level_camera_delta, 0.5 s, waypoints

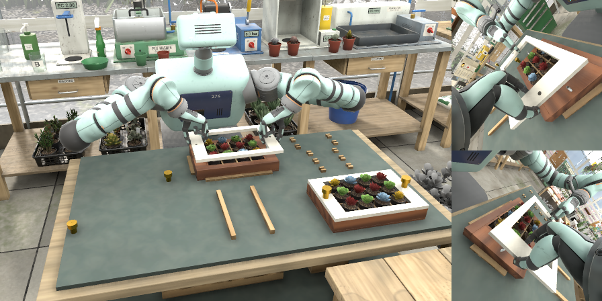R -92 585 1103, 0 100 -1, 98 0 21, 20, tips 13 17 105, 13 61 105, 5 37 53. L 136 585 1105, 1 100 -1, 98 -1 21, 19, tips 13 -17 104, 13 -61 105, 5 -37 53. Base. Camera 699, 0 49 87, 100 0 0

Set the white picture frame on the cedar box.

R497517543501500500485t501516497i502483496m500500500 L496517543501500500485t501485497i502517496m500500500 B500500500
